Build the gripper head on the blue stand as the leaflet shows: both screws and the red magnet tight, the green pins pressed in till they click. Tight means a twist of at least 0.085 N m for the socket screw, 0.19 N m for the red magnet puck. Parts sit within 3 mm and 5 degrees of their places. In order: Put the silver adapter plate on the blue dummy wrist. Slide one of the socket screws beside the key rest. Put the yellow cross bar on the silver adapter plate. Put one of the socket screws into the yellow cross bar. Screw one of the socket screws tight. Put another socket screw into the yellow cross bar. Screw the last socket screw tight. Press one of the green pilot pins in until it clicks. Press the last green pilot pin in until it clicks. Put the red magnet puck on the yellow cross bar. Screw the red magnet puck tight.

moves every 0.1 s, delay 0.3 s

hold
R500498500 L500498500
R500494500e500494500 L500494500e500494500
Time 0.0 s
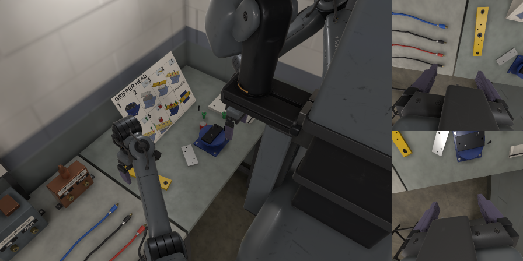C550 R539713430500600500559500581094e591590430 L451718388500600500559500581094e482686307

R500492500e499492500 L500492500e500491500
hold
L500500500
hold
R500499500
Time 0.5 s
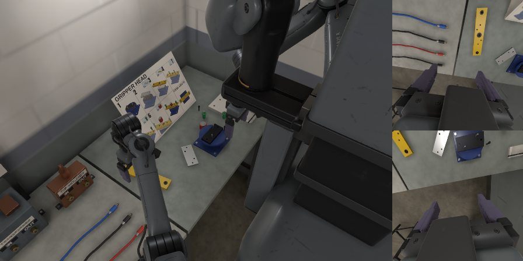C550 R538710431500600500559500581094e591588430 L451715388500600500559500581094e482684307

hold
hold
B499493500
B498479500
B497467500
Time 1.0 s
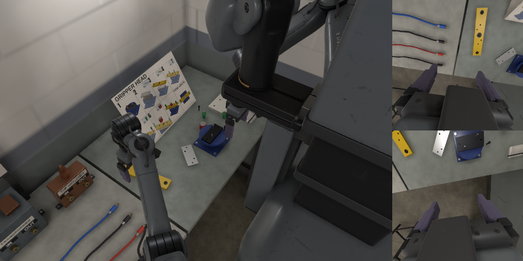C550 R539710430500600500559500581094e591588430 L451715388500600500559500581094e482684307

B496464500
B497472500
B499488500
hold
hold
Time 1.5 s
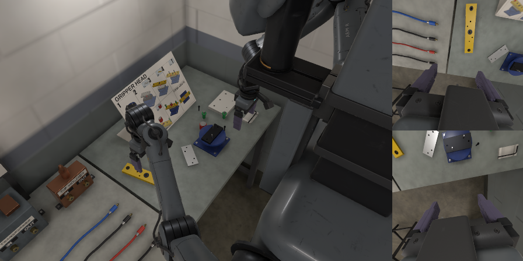C550 R548710441500600500559500581094e599588439 L461715399500600500559500581094e490684316

hold
hold
hold
hold
hold
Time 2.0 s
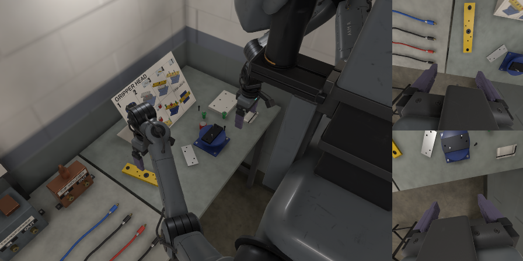C550 R549710442500600500559500581094e601588441 L461715399500600500559500581094e492684318

R499500500500500501500
R498501500500500502500
R496502501500499503500
R494503502501499504500e510508502
R493503502501499506500e514512502
R492503501501498507500e516513502
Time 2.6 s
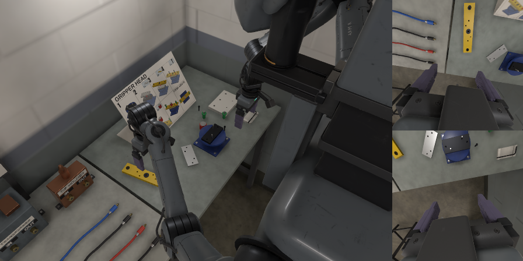C550 R548711442498600500559501581094e603588441 L461715399500600500559500581094e492684318

R490504502501498508500e517515502
R488504503502498509500e519518502
R487504504502499510500e522521501
R486503505503499511500e524524500
R485503505504499512500e525526498
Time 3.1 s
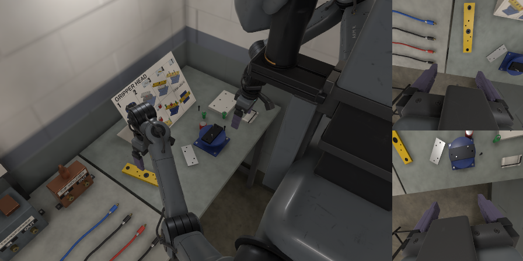C550 R543712443485599502556507583094e612596443 L461715399500600500559500581094e492684318

R484502506505500512500e525528497
R484502507505500512500e527533495
R484501508506501513500e526536493
R485501508507502513500e525538491
R485500509507503512500e523540488
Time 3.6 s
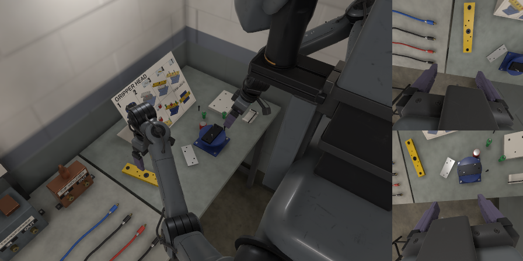C550 R535714446464593509552512584094e625611441 L461715399500600500559500581094e492684318

R486500510507505511500e522545486
R488500510508506510500e519544484
R490500509508506509500e517547480
R492499510507507508500e514548477
R494500510507509507500e511547475
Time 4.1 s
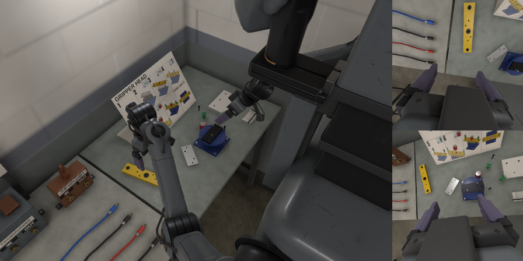C550 R527714451446581523554513583094e637634434 L461715399500600500559500581094e492684318

R495502508507510506500e507547473
R497503507505510504500e503548470
R500505506504511502500e499546469
R502505506503512501500e496544467
R503507504502512500500e492543465
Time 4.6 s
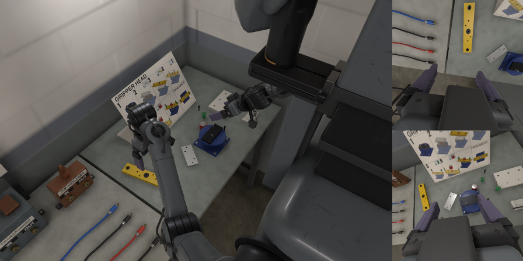C550 R523714456441570541564510576094e642655423 L461715399500600500559500581094e492684318

R505509503501513499500e488541465
R507512501499513497500e484538465
R508513498496513496500e481535465
R507514495494512495500e478531466
R506516490493511494500e476528467
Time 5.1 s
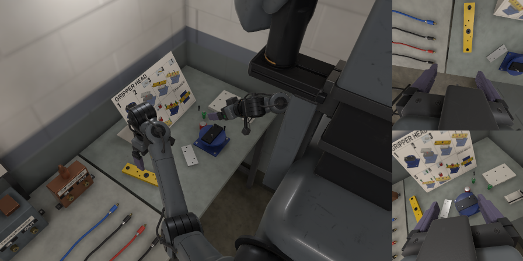C550 R525719459453567557581507558094e636684401 L461715399500600500559500581094e492684318

R505517486492510494500e475524469
R504518481490508494500e475521471
R502516478488506495500e475517473
R500515476488505495500e474514474
R498513475488504495500e475512475
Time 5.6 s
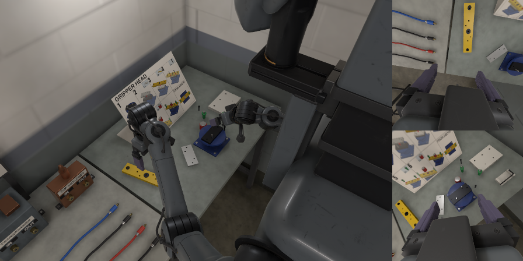C550 R529728453472579555592505539094e622699382 L461715399500600500559500581094e492684318

R496512472487503496500e475510476
R494510473488501497500
R493508474489500498500
R494506476490500498500
R494505477490500498500
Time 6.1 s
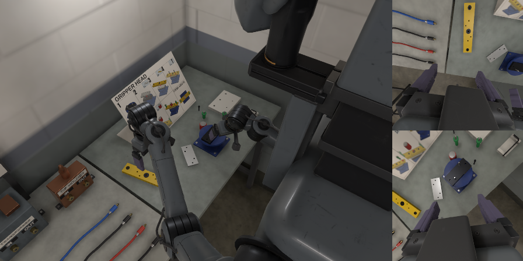C550 R527735439483592535595506531094e608705368 L461715399500600500559500581094e492684318

R494503480491499499500e485502488
R494502484493499500500e489501491
R496502487495499499500e491501493
R497501491496500499500e494501495
R498500495498500500500
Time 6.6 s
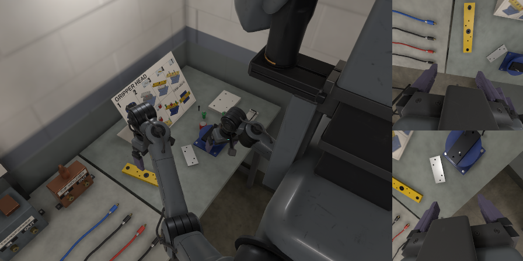C550 R524738427485597518595509531094e599707360 L461715399500600500559500581094e492684318

hold
hold
hold
R494505505499500499474
R488511511
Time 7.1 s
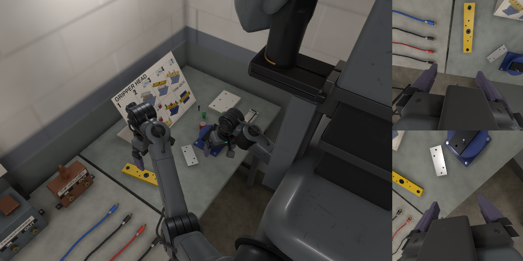C550 R523738423485598513594510531094e597707359 L461715399500600500559500581094e492684318

R480516518498500498500
R475521522497500496500
R472523524496500496500
R472524524496500495500
R472524523496500495500
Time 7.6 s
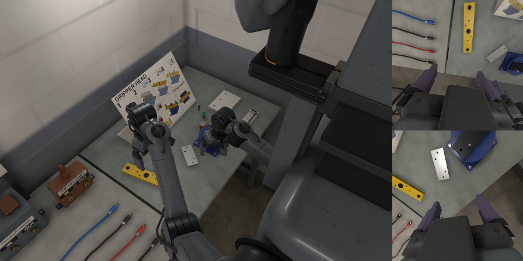C550 R515746431489599510595507531071e588707367 L461715399500600500559500581094e492684318

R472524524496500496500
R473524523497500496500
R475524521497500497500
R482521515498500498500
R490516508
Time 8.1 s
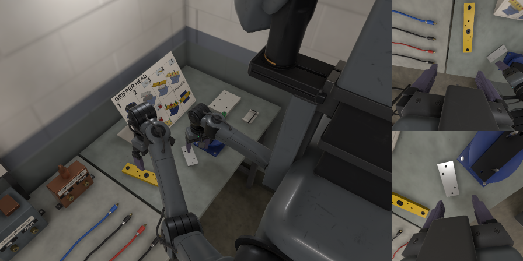C550 R499759444498600502595501531068e568702383 L461715399500600500559500581094e492684318

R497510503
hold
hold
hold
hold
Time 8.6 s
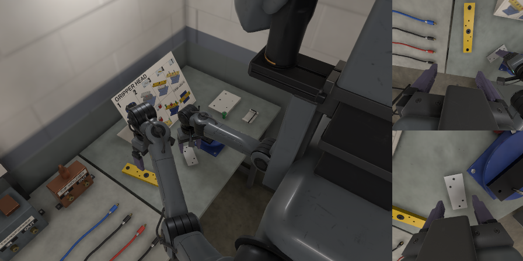C550 R494767449500600500595500531068e561698390 L461715399500600500559500581094e492684318

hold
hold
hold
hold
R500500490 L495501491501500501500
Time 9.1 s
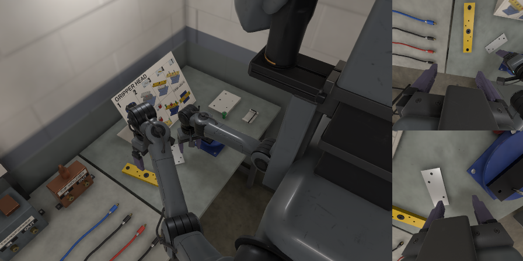C550 R494767449500600500595500531068e561699389 L461715399500600500559500581094e492684318

R500500481500501500500 L488501480502500502500
R500501476 L481503469502500504500
R501500480 L476503463504500506500e499523465
R501500488 L474503460505500507500e503524461
L474504458506500508500e502521459
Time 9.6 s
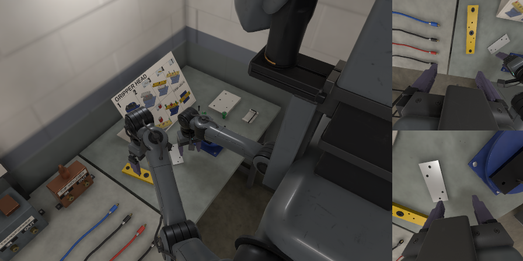C550 R494767443500600500595500530068e563700387 L457716393498600502559500581094e491686314

L475503458506500509500e502519457
L477503457506500510500
R500500500 L483503456506500510500
L489503455507499510500
L497503454507499510500
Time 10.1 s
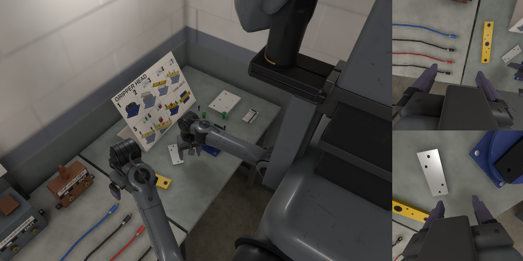C550 R494767439500600500595500530068e565702383 L442717368481597514559500581094e491700287

L503503453506500509500
L507502453506500509500
L509502455506500509500
L509503455505500508500
L509502457504500506500
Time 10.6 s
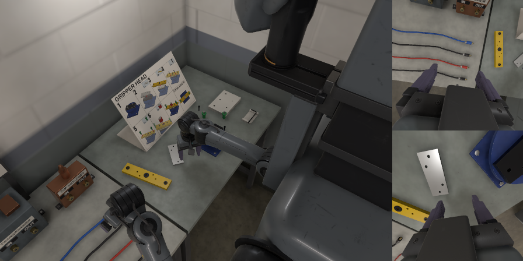C550 R494767439500600500595500530068e565702383 L440719345465590525559500581094e500706263

L508502465503500504500
L505502476502500503500
L502501488
hold
hold
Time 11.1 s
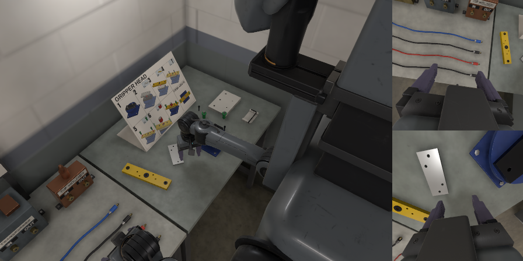C550 R494767439500600500595500530068e565701383 L445720323455583533559500581094e526704243

hold
B501500500
B510500500
B524500500
L497499502 B537500500
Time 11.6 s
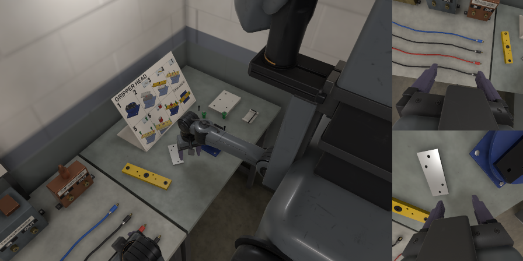C550 R494767439500600500595500530068e565702383 L445720321454583533559500581094e531703243

B542500500
B537500500
B523500500
hold
hold
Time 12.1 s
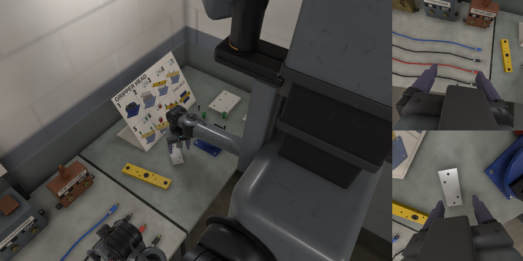C550 R480766449500600500595500530068e553702392 L431720331454582533559500581094e520703251

hold
hold
hold
hold
hold
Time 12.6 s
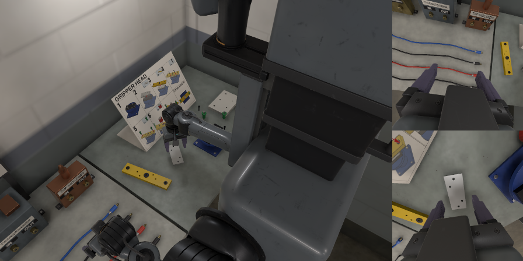C550 R478767450500600500595500530068e549702395 L429720332454583533559500581094e515703254

hold
R499507500
R499515500500501500500
R499523499500502500500
R498527500500502500500
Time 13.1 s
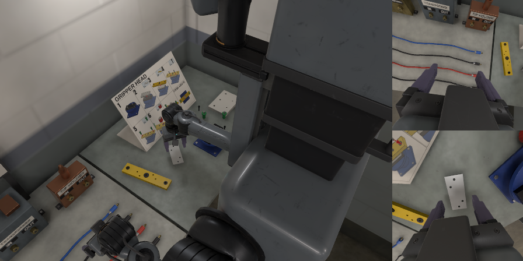C550 R478768451500600500595500530068e548701395 L429720333454583533559500581094e515703255

R499523500
R499515500
R500508500
hold
hold
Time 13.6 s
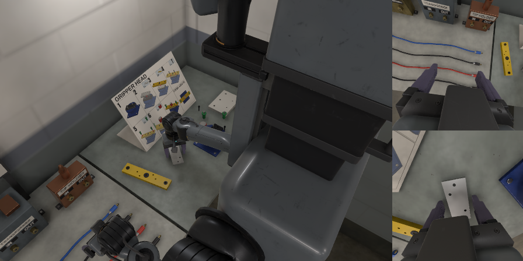C550 R477780450500600500596500528068e545700397 L429720333454583533559500581094e515703254

R500500500500500500460
R500500500500500500460
R500500500500500500460
hold
R500500500500500500460
R500500500500500500460
R500500500500500500490
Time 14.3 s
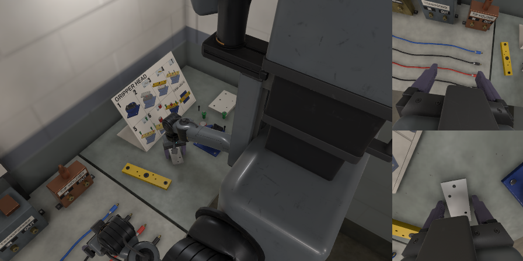C550 R477780451500600500596500528064e545700397 L429720332454583533559500581094e515703255

R500500500500500500490
R500500500500500500490
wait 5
R501489500
R503477501500502500500
R512469506500508500500
R522465510500515500500
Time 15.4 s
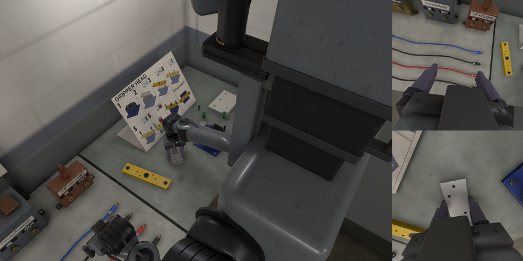C550 R477779450500600500596500528049e546700396 L429720332454583533559500581094e515703255

R531468514500521500500
R536474516500524500500
R538479518500525499500
R539482518500525499500
R539482518500526500500
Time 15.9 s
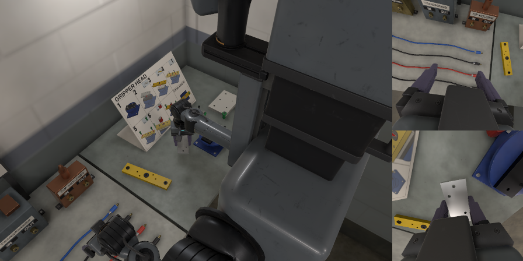C550 R490762456499600500600501497049e555704393 L429720333454583533559500581094e516703255

R540482518500525500500
R541486518500522499500
R539491518500519499500
R527503513500513500500
R513513506500506500500
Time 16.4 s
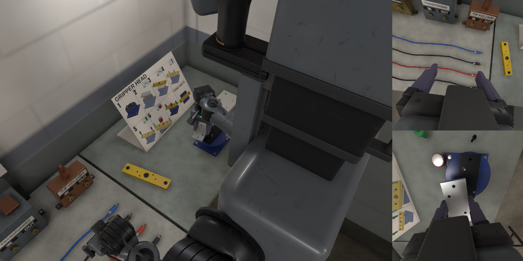C550 R513752466500600500588500452049e566705394 L429720333454583533559500581094e516703255

R504511501
hold
hold
hold
hold
